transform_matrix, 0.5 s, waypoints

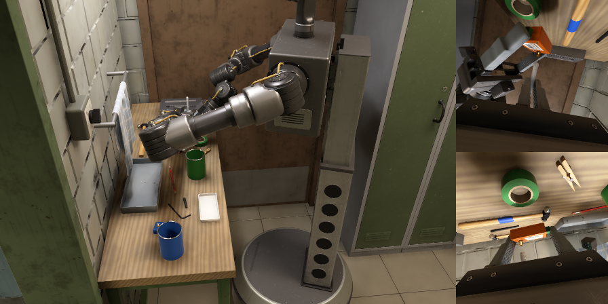R 481 -59 85, 64 36 -68, -49 87 0, 69. L 496 -65 150, -1 -96 -29, 100 -1 0, 7. Base. Camera -58 1333 971, 22 -80 -56, -97 -26 -1
right matrix: -0.593 -0.491 0.638 0.481 -0.335 0.871 0.358 -0.059 -0.732 -0.002 -0.681 0.085; gripper: 0.069
left matrix: 0.002 1.000 -0.012 0.496 0.287 -0.012 -0.958 -0.065 -0.958 -0.002 -0.287 0.150; gripper: 0.007
base: 0.000 0.000 0.000

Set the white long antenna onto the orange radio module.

right matrix: -0.593 -0.491 0.638 0.481 -0.335 0.871 0.358 -0.060 -0.732 -0.001 -0.681 0.085; gripper: 0.059
left matrix: 0.000 1.000 -0.011 0.496 0.289 -0.011 -0.957 -0.065 -0.957 -0.003 -0.289 0.144; gripper: 0.000
base: 0.000 0.000 -0.001
